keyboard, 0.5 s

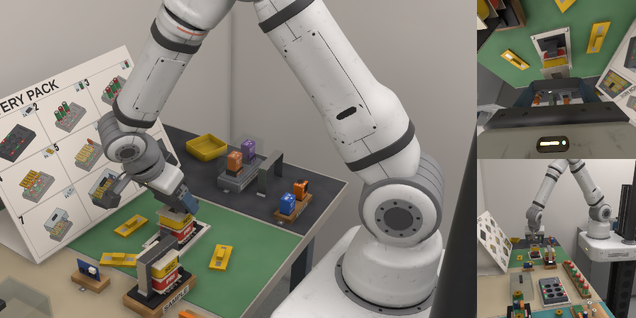R -109 721 994, 31 86 41, -79 0 61, 80. Base. Camera 820, 1 54 84, 100 -2 0

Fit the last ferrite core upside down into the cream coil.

> r8 w1 k11 q16 j6 x10
